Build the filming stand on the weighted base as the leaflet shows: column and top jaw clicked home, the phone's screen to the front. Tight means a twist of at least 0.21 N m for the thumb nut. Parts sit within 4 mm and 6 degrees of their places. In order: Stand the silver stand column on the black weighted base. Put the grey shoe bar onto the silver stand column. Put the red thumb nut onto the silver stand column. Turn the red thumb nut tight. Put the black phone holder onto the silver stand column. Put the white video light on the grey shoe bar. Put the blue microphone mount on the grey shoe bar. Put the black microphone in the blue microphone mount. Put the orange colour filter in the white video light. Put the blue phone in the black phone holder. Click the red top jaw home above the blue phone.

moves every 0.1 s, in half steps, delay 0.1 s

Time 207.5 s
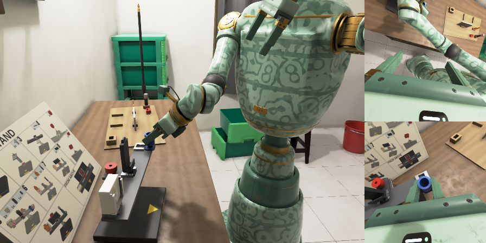C523 R470586421430568523532501595028e526560478 L547518426459590516491479597110e611496365

R488500502500500500500
R487500500
R486500501
R488500502
R490500503
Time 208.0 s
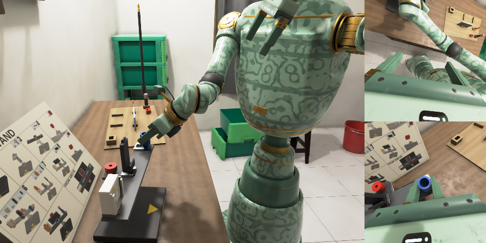C523 R467586421430568523532501595028e524559478 L547518426459590516491479597110e611496365

R488500502
R488500502
R488500502
R488500502
R491500502
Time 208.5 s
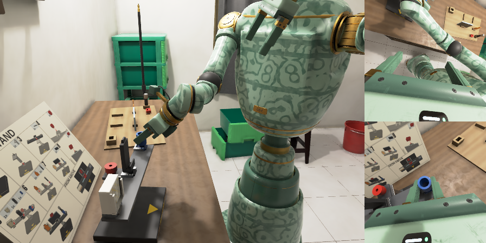C523 R463586421430568523532501595028e522558478 L547518426459590516491479597110e611496365

hold
R500500500
hold
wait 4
R501498502500500500522
hold
